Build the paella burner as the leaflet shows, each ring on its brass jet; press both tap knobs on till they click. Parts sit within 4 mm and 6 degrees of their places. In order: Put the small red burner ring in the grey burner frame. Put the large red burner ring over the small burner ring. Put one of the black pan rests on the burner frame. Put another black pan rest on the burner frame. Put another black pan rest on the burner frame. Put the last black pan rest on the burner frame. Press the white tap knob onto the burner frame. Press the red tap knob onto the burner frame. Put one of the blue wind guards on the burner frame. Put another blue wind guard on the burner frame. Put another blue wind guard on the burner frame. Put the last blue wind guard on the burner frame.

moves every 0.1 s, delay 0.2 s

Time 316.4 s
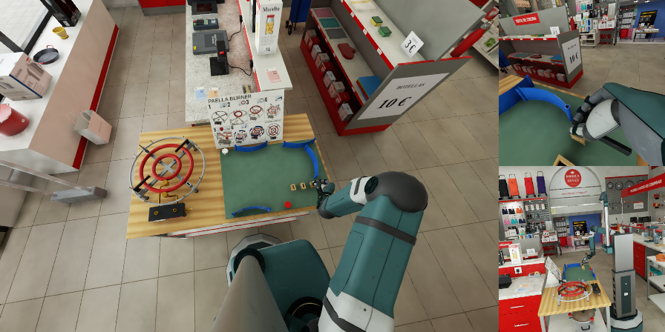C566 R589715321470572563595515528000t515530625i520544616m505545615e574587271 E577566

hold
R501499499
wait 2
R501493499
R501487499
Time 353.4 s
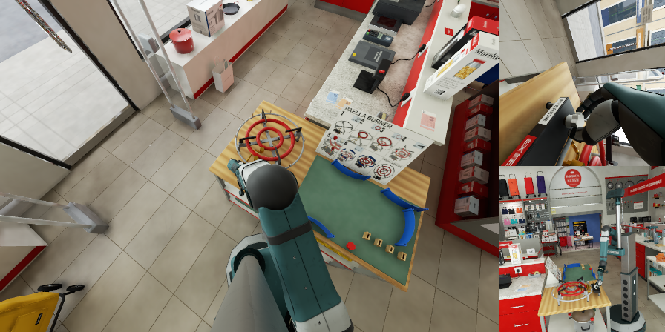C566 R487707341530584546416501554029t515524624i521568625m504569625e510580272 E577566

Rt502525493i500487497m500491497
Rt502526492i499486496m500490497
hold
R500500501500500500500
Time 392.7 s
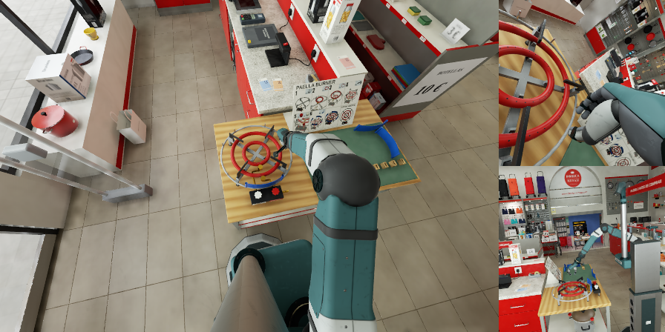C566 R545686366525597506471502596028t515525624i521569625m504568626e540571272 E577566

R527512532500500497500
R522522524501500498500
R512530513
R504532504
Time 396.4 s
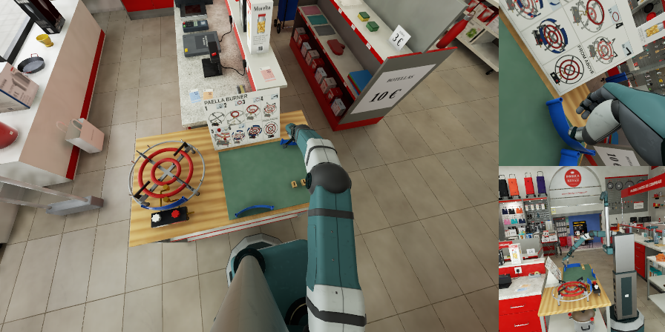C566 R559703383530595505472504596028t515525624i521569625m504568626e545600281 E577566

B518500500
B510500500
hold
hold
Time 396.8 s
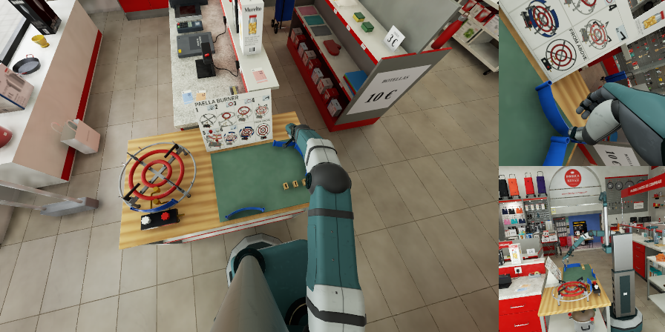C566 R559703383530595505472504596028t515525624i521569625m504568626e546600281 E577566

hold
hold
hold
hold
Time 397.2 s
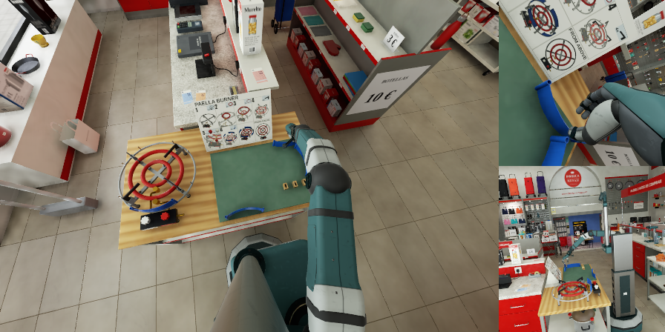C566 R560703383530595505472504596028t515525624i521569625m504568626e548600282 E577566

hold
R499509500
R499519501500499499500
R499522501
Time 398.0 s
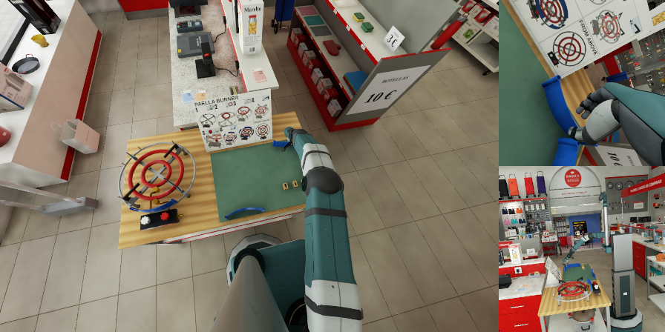C566 R559712384531595506471504595028t515525624i521569625m504568626e547608282 E577566

R500507500
hold
hold
hold
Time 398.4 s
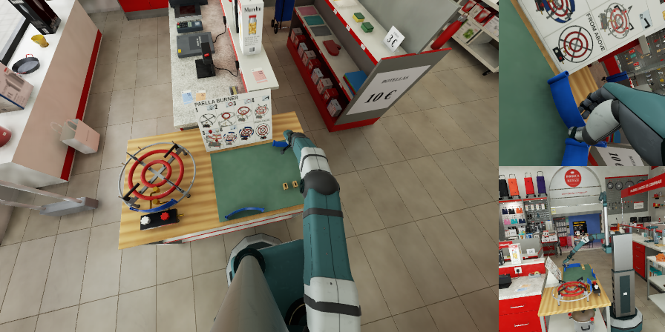C566 R559717384531595506471503596028t515525624i521569625m504568626e547614282 E577566

hold
hold
hold
R500499499
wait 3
Rt500505500i500496500m500494500
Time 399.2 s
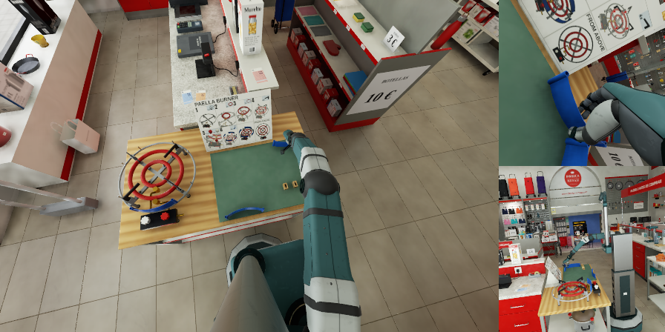C566 R559717384531595506471503596028t515525624i521569625m504568626e547613282 E577566

hold
Ri500496500m500494500
Rt500504500i500496500m500494500
Ri500496500m500494500
Rt500503500i500495500m500494499
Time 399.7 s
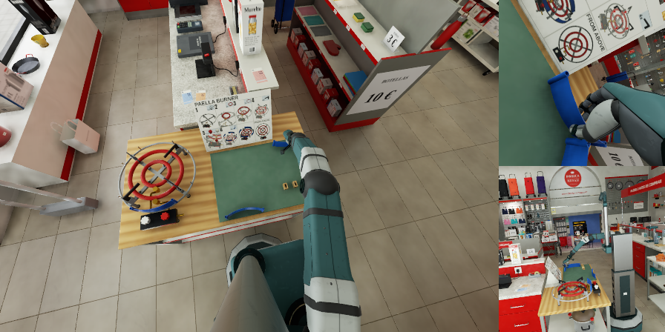C566 R559717384531595506471503596018t515530624i521564625m504562626e547613282 E577566

Rt500504500i500495500m500494499
Rt500504500i500495500m500495500
Rt500504500i500495500m500495500
Rt500504500i500495500
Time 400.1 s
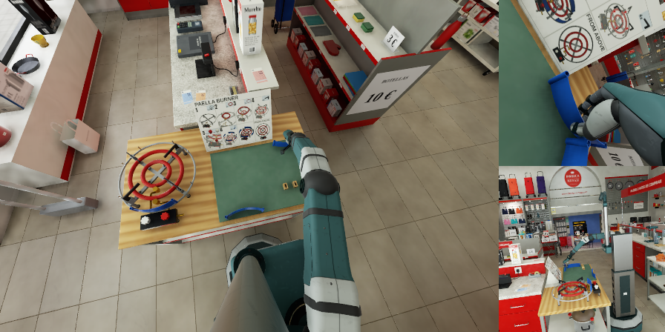C566 R559717384531595506471503596007t515534624i521559625m504554625e547613282 E577566

Rt500504500i500495500
Rt500502499i500498499
Rt501510496i500494497m501496498
Rt502517493i499490495m501494496
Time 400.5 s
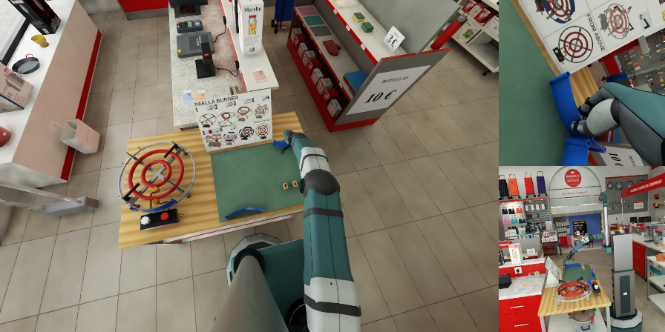C566 R559717384531595506471503596001t515537625i521554626m504551626e547613282 E577566

R500500500t502518493i499489495m501493496
hold
hold
R500493500
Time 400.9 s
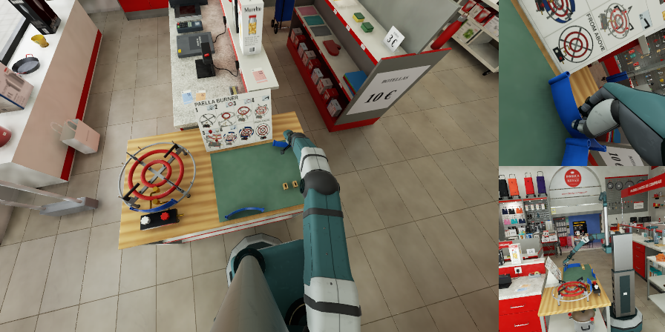C566 R559717384531595506471503596000t516539624i520553625m504550625e547614282 E577566

R500485500
R500473500
R499465498
R491463494500499500500
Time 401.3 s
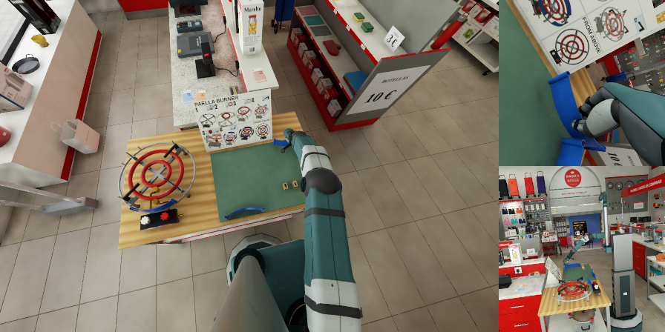C566 R559711384531595506471503596000t516539624i520553625m505551625e547607282 E577566

R482468488499497500500
R470482480499496500500
R461496474500494500500
R459505470500494500500
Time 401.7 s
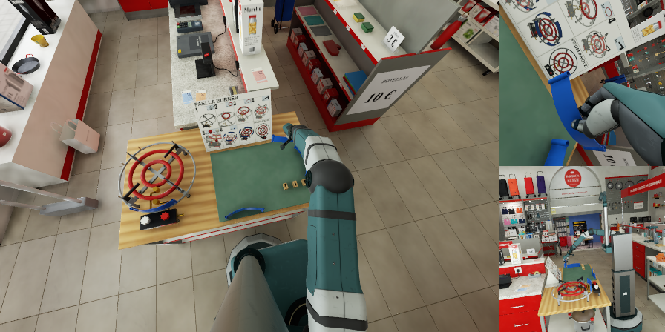C566 R554698380531595507468503595000t516539624i520553625m505551625e545594281 E577566

R459508468499494500500
R460509467499493500500
R461509466499493500500
R462510464499493500500
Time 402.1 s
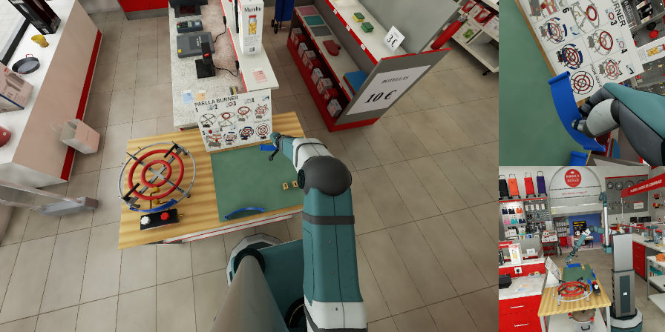C566 R536701367530595510459503591000t516539624i520553625m505551625e538584278 E577566

R464510462500493500500
R465510461500493500500
R466510460500493500500
R468511459499493500500
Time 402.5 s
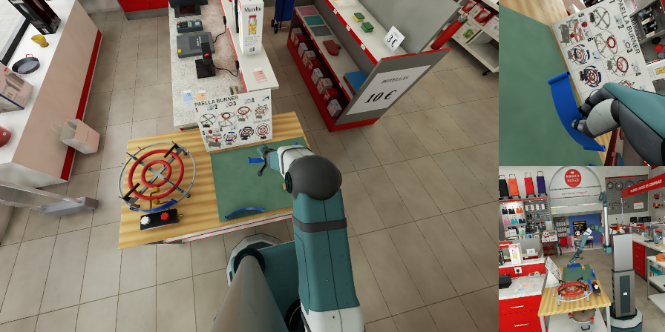C566 R520705351529595514449503586000t516539624i520553625m505551625e530578276 E577566

R470510458499493500500
R472510456500493500500
R474510457500493500500
R480509464499494500500
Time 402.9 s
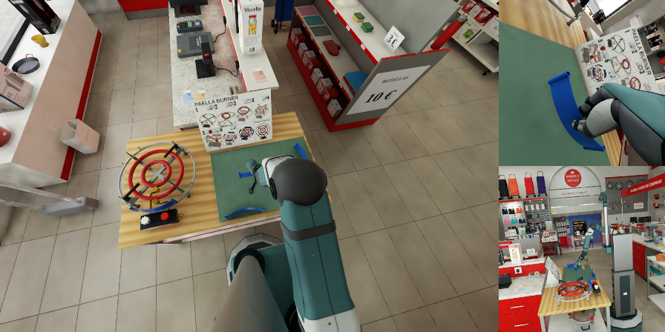C566 R507709333527595516440503580000t516539624i520553625m505551625e521575273 E577566

R486506474499496500500
R492503486
R497501495
hold
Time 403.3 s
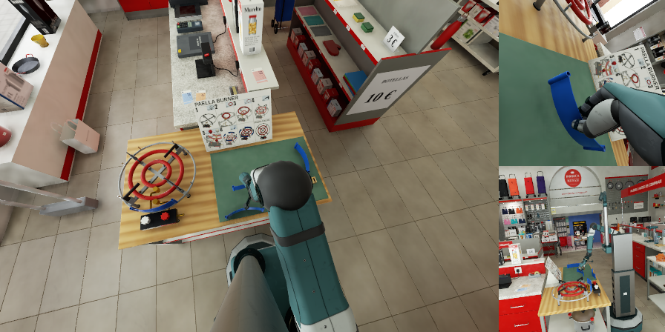C566 R500713320526595518434504575000t516539624i520553625m505551625e515575271 E577566

R499500500500500500500
hold
R499501500502500501500
R498503501505500502500
R498505501505500502500
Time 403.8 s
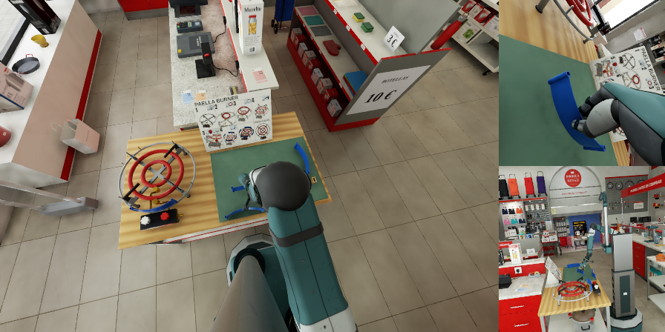C566 R499713319525595518434504575000t516539624i520553625m505551625e514575271 E577566

R499505501
R500505500
R500505499
R500505500
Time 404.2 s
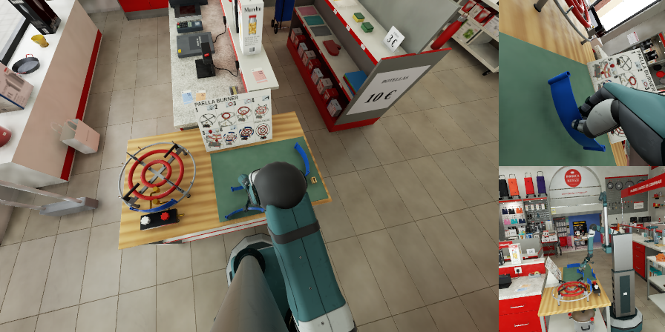C566 R498715320523594523434498575000t516539624i520553625m505551625e513579272 E577566

R500505500
R500504500
hold
hold
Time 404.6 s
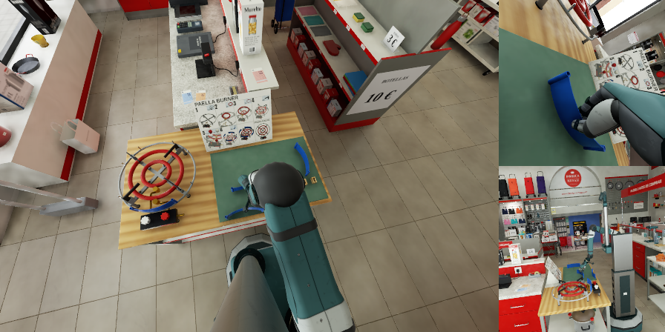C566 R498717320523594523434498575000t516539624i520553625m505551625e513580273 E577566

R500500500
Rt501517493i500491496m500493496
hold
hold
hold
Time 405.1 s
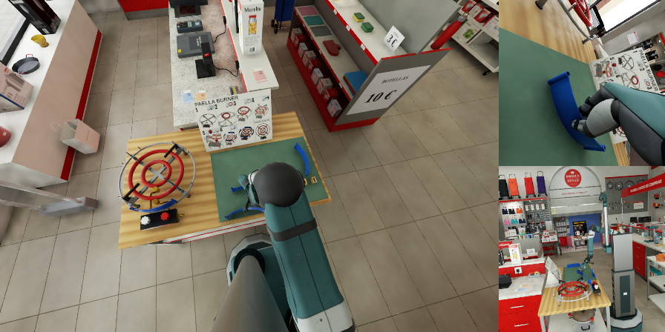C566 R498717320523594523434498575000t516539623i521553625m504551625e513580273 E577566

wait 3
Rt501513495i500493497m501494497
Rt500504499i500498499m500498499
Rt500499500i500501500m500501500
Rt500497500i500503500m500503500
R500500500t500495500i500505500m500505500
Rt500486500i500514500m500518501
Rt500489500i500512500m500515500
Ri500508501
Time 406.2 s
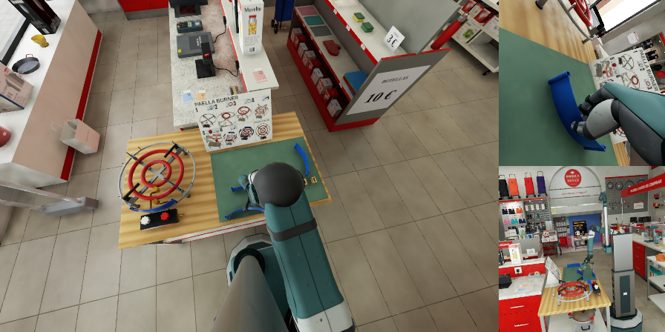C566 R498717320523594523434498575007t516534624i521558625m504555625e513580273 E577566

Rt500499501
hold
R500499500
R501495499
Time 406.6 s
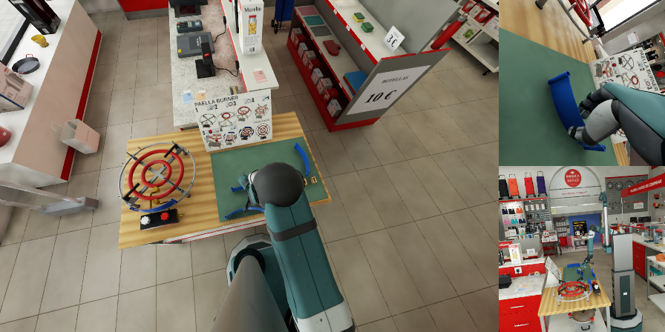C566 R498717320523594523434498575028t516525625i521568626m504569625e513580273 E577566

R501490499
R500484499
R501480501500501501500
R509478509499508505500
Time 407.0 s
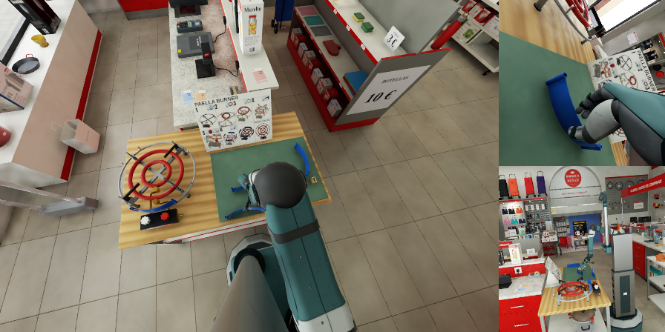C566 R498714320523594523434498575028t516526625i521568626m504569625e513578272 E577566

R519480518498516509500
R527488525499522514500
R533495529499527517500
R537498529499528517500
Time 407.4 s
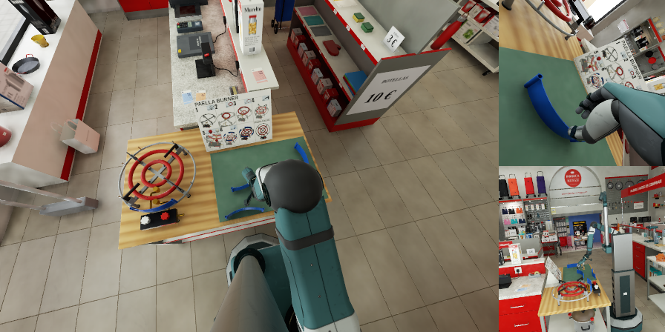C566 R503706325517597518448493585028t516526625i521568626m504569625e517571270 E577566

R540498529500527517500
R542499528502528518500
R545500527502528518500
R548500526503527518500
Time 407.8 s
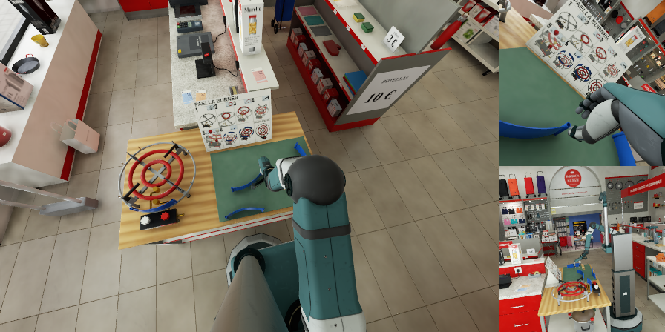C566 R518705337497599514490485598028t516526625i521568626m504569625e528573273 E577566

R550500525503527518500
R552500523504527518500
R554500520505527518500
R557500518506527519500
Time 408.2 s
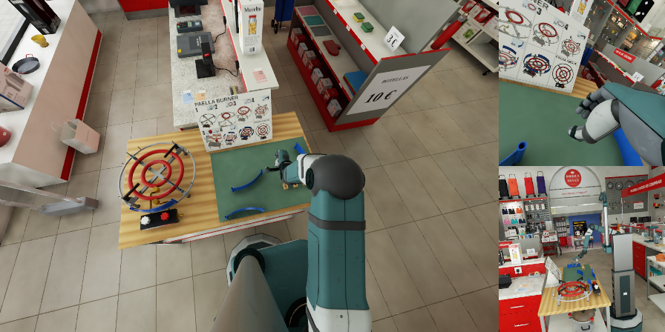C566 R540705351475594525541486590028t516526625i521568626m504569625e543579276 E577566

R559500516507527518500
R561501514507526518500
R562502511507526518500
R559504508508523516500
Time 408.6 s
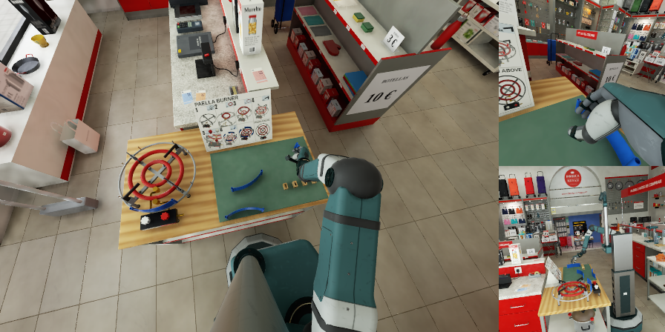C566 R561704358465583543572494569028t516526625i521568626m504569625e552583277 E577566

R552507504507520513500
R533511501504512508500
R515513499502505503500
R505509499
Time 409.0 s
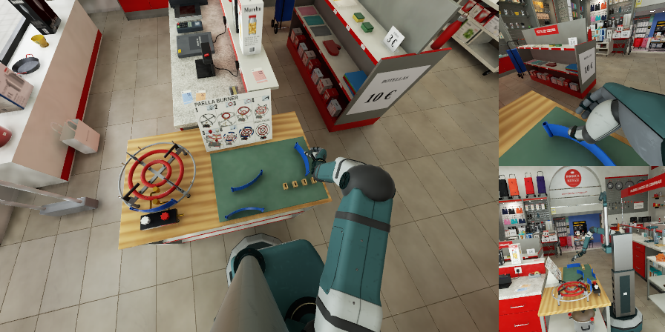C566 R584707362464569563590509542028t516526625i521568626m504569625e565593276 E577566

hold
hold
hold
Rt499493500i500494500m500492501
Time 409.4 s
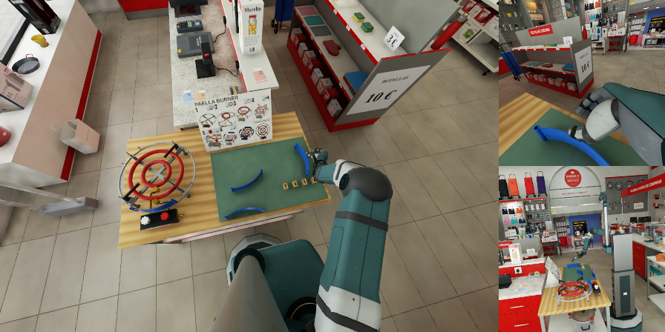C566 R586709362465568564591509541028t516526625i521568626m504569625e566595277 E577566

Rt499485499i500482494m500484493
Rt500486500i500482494m501483492
Ri499483493m501484491
Ri499488495m501489495
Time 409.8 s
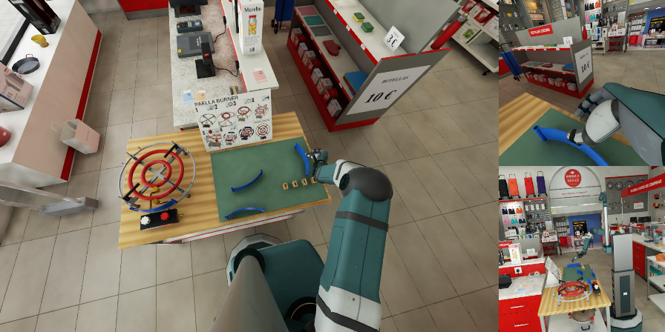C566 R586709362465568564591508541025t515516625i522556623m504557621e566595277 E577566

hold
hold
Rm500499499
hold
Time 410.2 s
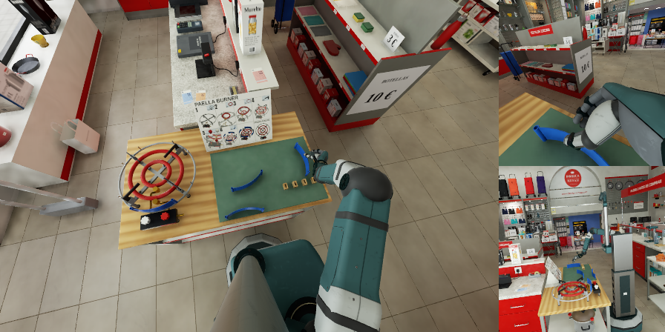C566 R586709362465568564591508541017t515511625i521541616m505543615e566595277 E577566

hold
R500504499
R499509499501500500500
R499512500
R500514500
R500514500
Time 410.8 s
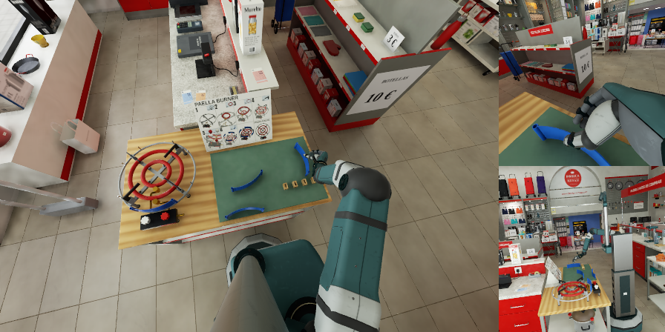C566 R586711362465568564591508541016t515511625i520541616m505543614e566597277 E577566

R499514499
R497509499
R496505498500500501500
R496502499
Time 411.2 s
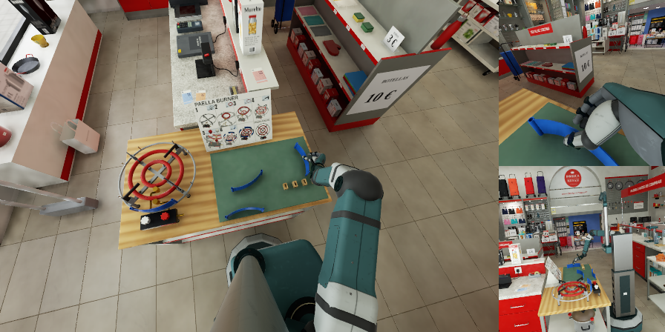C566 R585717362465568564591508541016t515511625i520541616m505543614e566602278 E577566

R497501499
hold
R499500500
hold
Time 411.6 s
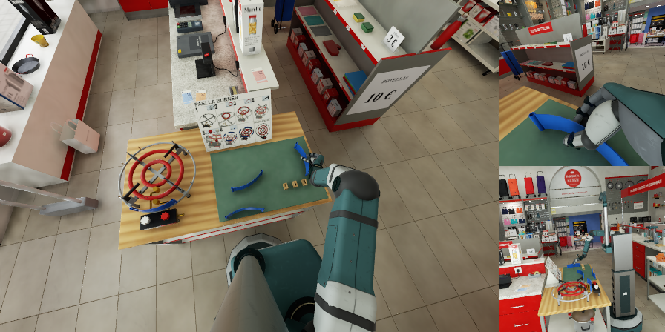C566 R584719362464568564591509541016t515511625i520541616m505543614e565603278 E577566

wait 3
Rt500517499
Rt499521500
Rt500525497
Rt502524496
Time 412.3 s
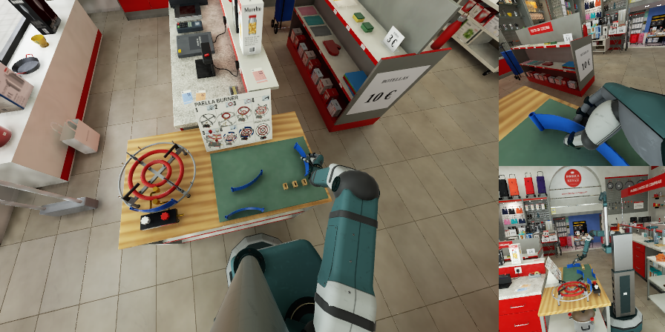C566 R584719362464568564591509541008t515519625i520541616m505543614e565603278 E577566

Rt503526492i499499499
Rt502529490i499497497m500498500
Rt501528489i499494495m499495498
Ri500491493m498492497
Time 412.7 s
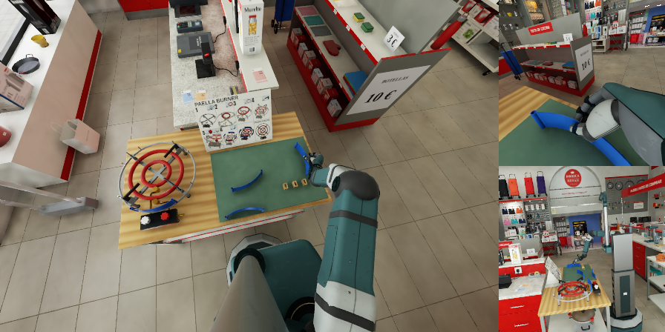C566 R583719362464568564591509541000t516533625i520545618m506546615e565603278 E577566

Rt500527488i500488491m498489494
Rt499527488i499486490m499488493
hold
hold
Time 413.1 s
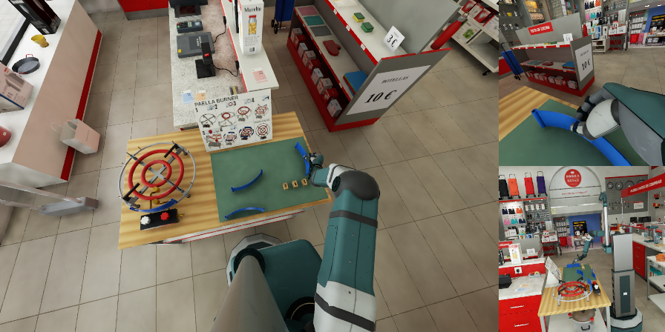C566 R584719362464568564591509541000t515533625i520544616m505545616e565603278 E577566

R500494499
R500487500
R501476506
R503467513
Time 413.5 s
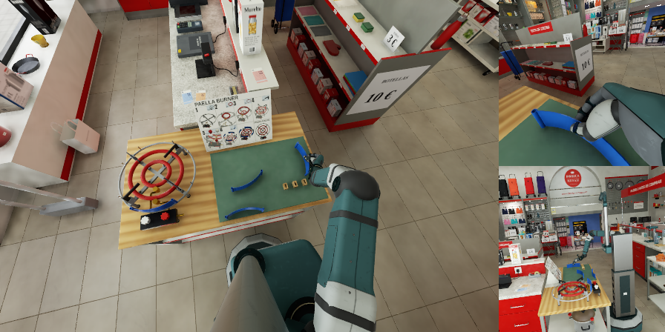C566 R584717362464568564591509541000t515532624i520543616m505544615e565601278 E577566

R505463521
R507463527500499500500
R507463530
R507464529
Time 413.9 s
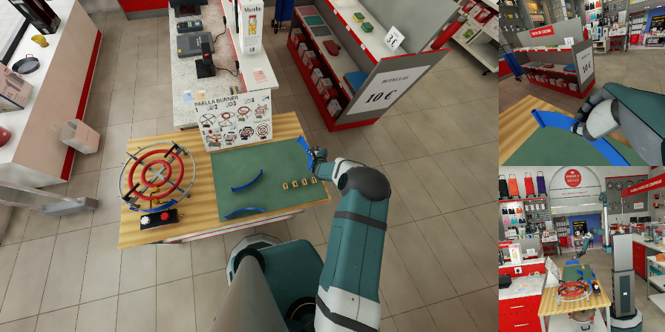C566 R585705367464567564591509541000t515532624i520543616m505544615e564594277 E577566

R506471523
R505479516
R503489508
R501497502
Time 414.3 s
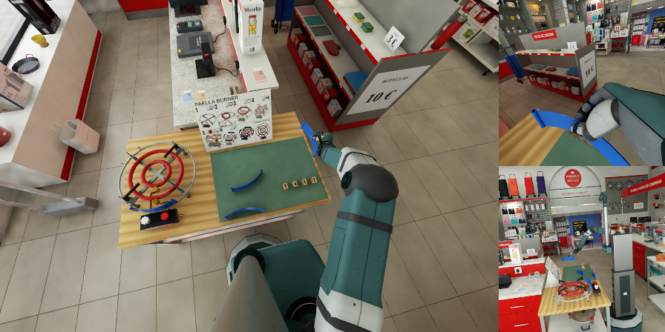C566 R588691379463568564590509542000t515532624i520543616m505544615e564589276 E577566

hold
hold
hold
B497500500
B491500500
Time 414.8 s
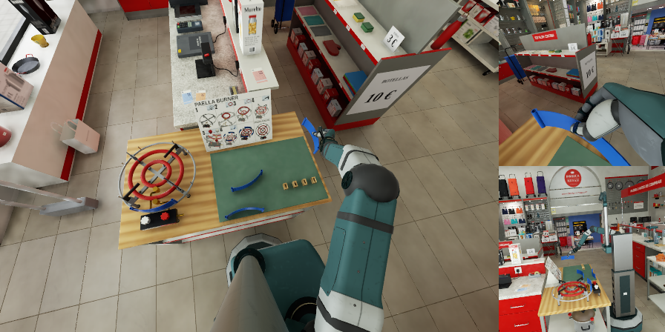C566 R589688381464568564590509542000t515532624i520543616m505544615e564588276 E577566

B484500500
B477500499
B471500499
B465500499
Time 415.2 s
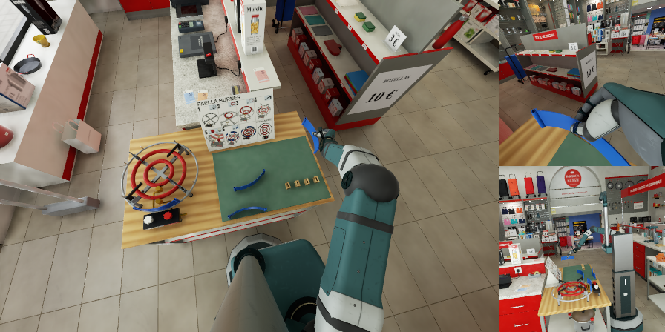C566 R588688381463568564590509542000t515532624i520543616m505544615e564588276 E577566

B459500499
B454500499
B449500499
B444500498
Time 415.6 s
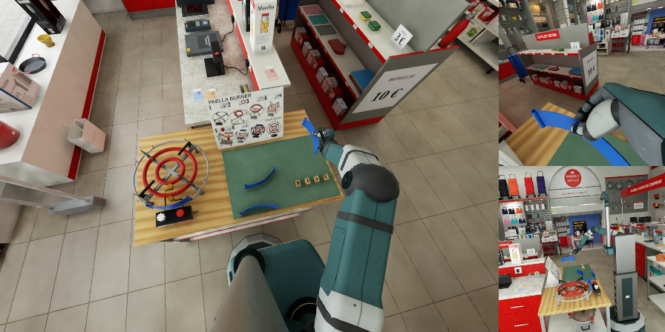C566 R588688381463568564590509542000t515532624i520543616m505544615e566588276 E577566

B440500498
B437500498
B434500498
B431500498
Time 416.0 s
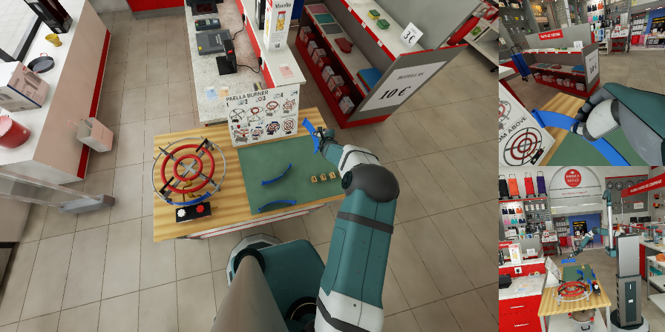C566 R589688381463568564590509542000t515532624i520543616m505544615e564588276 E577566

B430500498
B429500498
B427500498
B428500498
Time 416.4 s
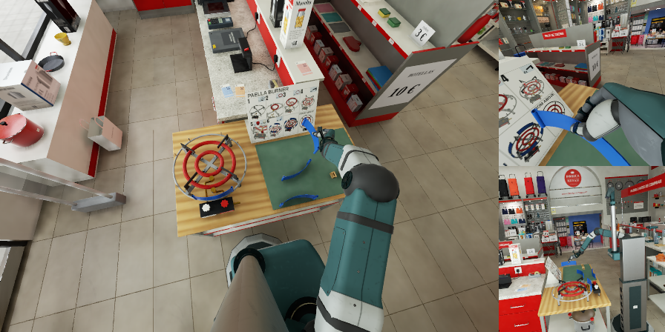C566 R589688381464568564590509542000t515532624i520543616m505544615e567588276 E577566

B429500498
B430500498
B432500498
B435500498
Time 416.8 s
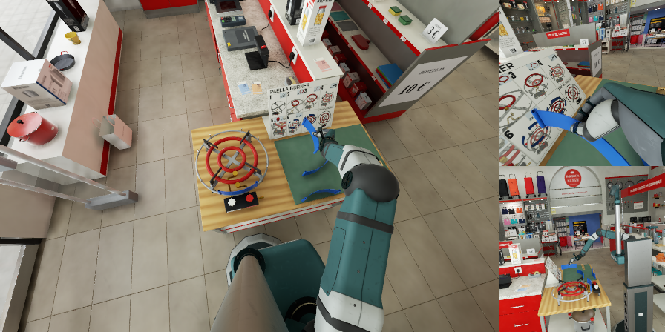C566 R589688381464568564590509542000t515532624i520543616m505544615e567588276 E577566

B438500498
B442500498
B446500498
B450500499
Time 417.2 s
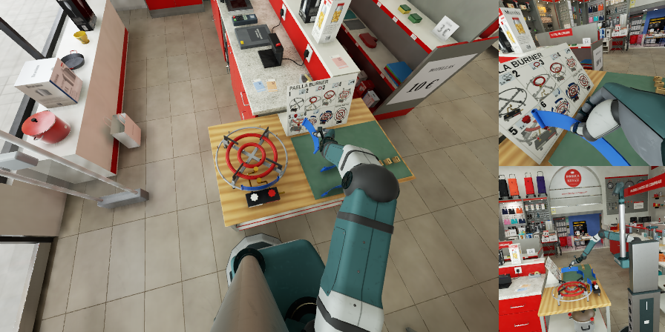C566 R589688381464568564590509542000t515532624i520543616m505544615e567588276 E577566

B455500499
B461500499
B467500499
B473500499
